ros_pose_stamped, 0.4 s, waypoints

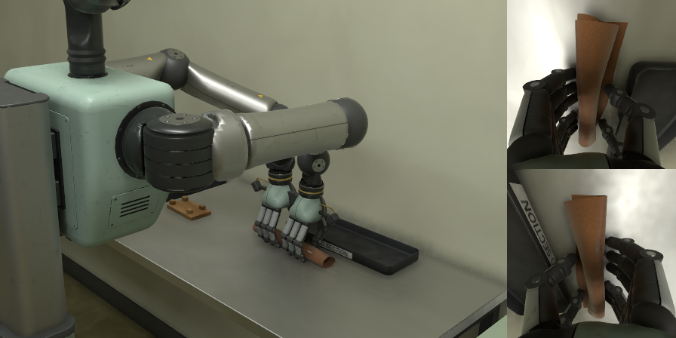R 589 -52 18, -1 4 -100, -100 5 1, 44, tips 0 -31 145, 23 30 146, 0 30 147, -23 30 147. L 594 40 19, 0 -4 -100, 100 -5 0, 39, tips 0 29 145, 23 -27 147, 0 -28 147, -23 -27 147. Base. Camera -534 -1041 759, 65 68 -34, 73 -69 1
right_pose: {position: {x: 0.5893, y: -0.0523, z: 0.0178}, orientation: {x: -0.691, y: 0.723, z: 0.017, w: 0.010}}
right_gripper: {position: 0.0438}
right_thumb: {thumb_x: 0.0000, thumb_y: -0.0315, thumb_z: 0.1446}
right_index: {index_x: 0.0230, index_y: 0.0299, index_z: 0.1460}
right_middle: {middle_x: 0.0000, middle_y: 0.0300, middle_z: 0.1465}
right_ring: {ring_x: -0.0230, ring_y: 0.0303, ring_z: 0.1467}
left_pose: {position: {x: 0.5940, y: 0.0404, z: 0.0191}, orientation: {x: 0.725, y: 0.688, z: -0.013, w: 0.015}}
left_gripper: {position: 0.0390}
left_thumb: {thumb_x: 0.0000, thumb_y: 0.0291, thumb_z: 0.1449}
left_index: {index_x: 0.0230, index_y: -0.0273, index_z: 0.1467}
left_middle: {middle_x: 0.0000, middle_y: -0.0276, middle_z: 0.1469}
left_ring: {ring_x: -0.0230, ring_y: -0.0274, ring_z: 0.1468}
base: {forward: 0.0000, left: 0.0000, turn_left: 0.000}

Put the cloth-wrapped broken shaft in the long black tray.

right_pose: {position: {x: 0.5892, y: -0.0525, z: 0.0180}, orientation: {x: -0.691, y: 0.723, z: 0.018, w: 0.010}}
right_gripper: {position: 0.0229}
right_thumb: {thumb_x: 0.0000, thumb_y: -0.0201, thumb_z: 0.1446}
right_index: {index_x: 0.0230, index_y: 0.0190, index_z: 0.1463}
right_middle: {middle_x: 0.0000, middle_y: 0.0185, middle_z: 0.1465}
right_ring: {ring_x: -0.0230, ring_y: 0.0185, ring_z: 0.1467}
left_pose: {position: {x: 0.5933, y: 0.0394, z: 0.0188}, orientation: {x: 0.725, y: 0.688, z: -0.013, w: 0.016}}
left_gripper: {position: 0.0139}
left_thumb: {thumb_x: 0.0000, thumb_y: 0.0204, thumb_z: 0.1449}
left_index: {index_x: 0.0230, index_y: -0.0186, index_z: 0.1465}
left_middle: {middle_x: 0.0000, middle_y: -0.0203, middle_z: 0.1470}
left_ring: {ring_x: -0.0230, ring_y: -0.0204, ring_z: 0.1468}
base: {forward: 0.0001, left: -0.0001, turn_left: 0.000}
